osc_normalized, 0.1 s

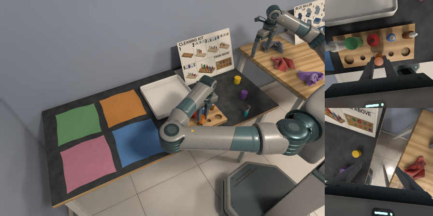R 611 -339 999, 0 0 -100, 0 -100 0, 128. L 473 273 881, 0 0 -100, -16 -99 0, 32. Base. Camera -34 849 1810, 56 -35 -75, -56 -83 -4

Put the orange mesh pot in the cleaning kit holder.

[0.000, 0.000, 0.000, 0.000, 0.000, 0.000, -1.00, -0.005, 0.003, -0.008, 0.000, 0.000, 0.000, 0.56, 0.000, 0.000, 0.000]
